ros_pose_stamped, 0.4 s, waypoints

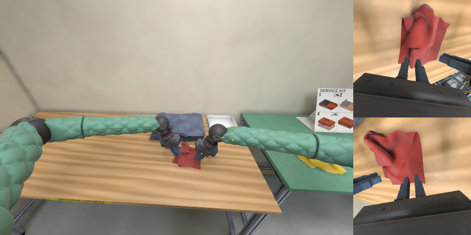R 662 -90 847, 3 37 -93, -8 -92 -37, 14. L 686 31 853, -13 -39 -91, -27 -87 41, 17. Base. Head 3 33. Camera 154 3 1455, 83 4 -55, 5 -100 0
right_pose: {position: {x: 0.6619, y: -0.0898, z: 0.8475}, orientation: {x: -0.981, y: 0.043, z: -0.008, w: 0.190}}
right_gripper: {position: 0.0137}
left_pose: {position: {x: 0.6857, y: 0.0307, z: 0.8528}, orientation: {x: 0.966, y: -0.149, z: -0.034, w: 0.209}}
left_gripper: {position: 0.0174}
base: {forward: 0.0000, left: 0.0000, turn_left: 0.000}
head: {pan: 0.052, tilt: 0.574}

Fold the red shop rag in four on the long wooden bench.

right_pose: {position: {x: 0.6597, y: -0.0893, z: 0.8400}, orientation: {x: -0.981, y: 0.043, z: -0.008, w: 0.190}}
left_pose: {position: {x: 0.6850, y: 0.0301, z: 0.8392}, orientation: {x: 0.966, y: -0.146, z: -0.033, w: 0.212}}
left_gripper: {position: 0.0124}
